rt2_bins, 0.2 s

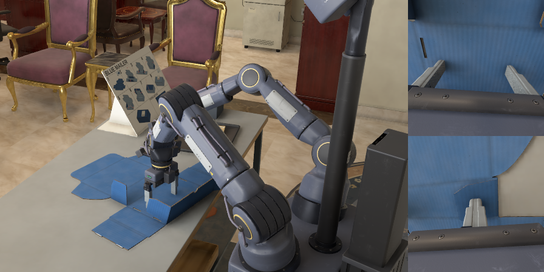R 637 -75 25, 11 17 -98, -1 -98 -18, 0. L 529 40 15, 0 0 -100, -2 -100 0, 110. Base. Camera -439 1104 945, 54 -72 -44, -79 -61 2

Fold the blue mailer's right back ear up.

0 128 128 128 128 128 128 252 128 128 128 128 128 128 0 128 128 128
